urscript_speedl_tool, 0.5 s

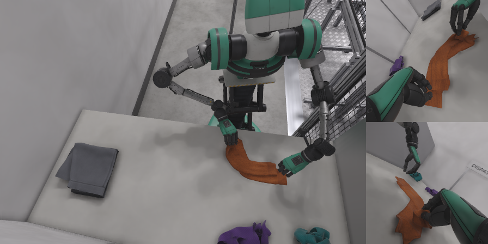R 199 1053 457, 21 84 -50, 30 -54 -78, 0, tips 16 41 125, 23 53 127, 2 48 125, -13 47 122, -27 48 110. L 421 1031 307, 0 100 1, 93 -1 36, 3, tips 15 -38 124, 21 -56 125, 4 -56 125, -13 -57 122, -28 -59 109. Base. Camera 1950, -7 87 49, 100 8 0

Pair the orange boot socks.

speedl(in_tool([0.039, -0.039, 0.013, -0.01, -0.09, 0.13]), a=5) # right
rq_move(255) # right
set_thumb([0.000, 0.000, 0.000]) # right
set_index([0.000, 0.000, 0.000]) # right
set_middle([0.000, 0.000, 0.000]) # right
set_ring([0.000, 0.000, 0.000]) # right
set_little([0.000, 0.000, 0.000]) # right
speedl(in_tool([0.000, 0.000, 0.000, 0.00, 0.00, 0.00]), a=5) # left
rq_move(246) # left
set_thumb([0.000, 0.000, 0.000]) # left
set_index([0.000, 0.000, 0.000]) # left
set_middle([0.000, 0.000, 0.000]) # left
set_ring([0.000, 0.000, 0.000]) # left
set_little([0.000, 0.000, 0.000]) # left
set_base([0.000, 0.000, 0.000])
